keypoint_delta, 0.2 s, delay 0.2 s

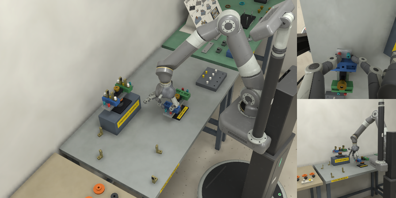R 20 1367 1351, 1 100 -1, -85 1 53, 29, tips 0 -27 174, 30 125 157, 0 25 178, -30 125 157. Base. Camera 1494, -4 69 72, 100 6 0

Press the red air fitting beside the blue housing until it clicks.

R503485504502501499494499504t500499503i500500501m500500500r500500500 B500500500
